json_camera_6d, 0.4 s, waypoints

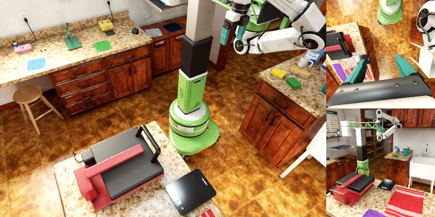R 298 -303 922, -2 68 73, 86 -36 36, 82. Camera 2006, 0 -68 -74
{"arm": {"position": [0.298, -0.303, 0.922], "rotation": [-0.508, -0.635, 0.582, 0.861, -0.359, 0.360], "gripper": 0.082}}

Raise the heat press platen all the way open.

{"arm": {"position": [0.203, -0.183, 0.967], "rotation": [-0.559, -0.666, 0.494, 0.798, -0.269, 0.540], "gripper": 0.054}}
